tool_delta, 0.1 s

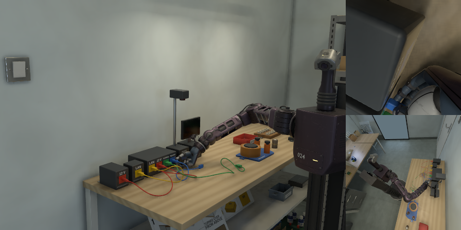R 24 534 1558, -88 0 -47, 0 100 -1, 3, tips 12 32 103, 20 47 106, 5 48 105, -9 36 47, -19 35 43. Base. Camera 574, 0 20 98, 100 -1 0

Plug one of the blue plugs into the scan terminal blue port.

R500500500500500500497t504528485i497485493m499486492r500500500l500500500
